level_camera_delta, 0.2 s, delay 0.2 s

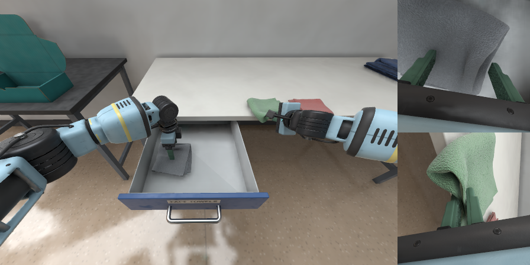R 315 365 458, -2 53 85, 0 -85 53, 10. L -112 479 369, 0 100 -4, -1 4 100, 84. Base. Head 0 46. Camera 1183, 0 72 70, 100 0 0

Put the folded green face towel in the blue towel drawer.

R500499500497500500495 L500496499500500500500 B500500500 E500500
